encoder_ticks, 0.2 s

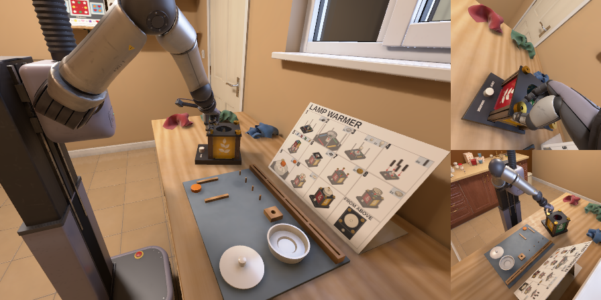R joints 138 23 33 119 -90 -12 43, 453 7 149, 0 0 -100, 67 74 0, 11, tips 11 23 104, 13 54 105, 6 38 52, -8 36 47. Torso joints 820. Base. Camera 232 -715 458, 33 82 -47, 93 -36 2
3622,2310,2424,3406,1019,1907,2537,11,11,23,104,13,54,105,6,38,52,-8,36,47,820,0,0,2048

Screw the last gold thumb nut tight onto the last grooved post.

3630,2315,2427,3409,1033,1900,2529,13,10,21,104,14,56,105,6,38,52,-8,36,47,820,0,0,2048
